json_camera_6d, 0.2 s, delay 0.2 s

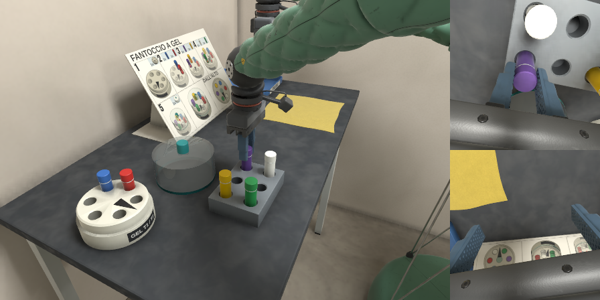R 121 -268 882, 3 85 53, -37 50 -78, 110. L 52 5 720, 3 84 54, -47 49 -74, 25. Base. Camera 474, -3 -85 -53
{"right": {"position": [0.121, -0.268, 0.882], "rotation": [0.930, 0.174, -0.325, -0.367, 0.504, -0.781], "gripper": 0.110}, "left": {"position": [0.052, 0.005, 0.720], "rotation": [0.883, 0.228, -0.411, -0.469, 0.486, -0.738], "gripper": 0.025}, "base": [0.000, 0.000, 0.000]}

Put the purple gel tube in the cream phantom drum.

{"right": {"position": [0.121, -0.267, 0.882], "rotation": [0.930, 0.174, -0.324, -0.367, 0.504, -0.782], "gripper": 0.110}, "left": {"position": [0.051, -0.015, 0.708], "rotation": [0.883, 0.228, -0.410, -0.469, 0.482, -0.740], "gripper": 0.021}, "base": [0.000, 0.000, 0.000]}
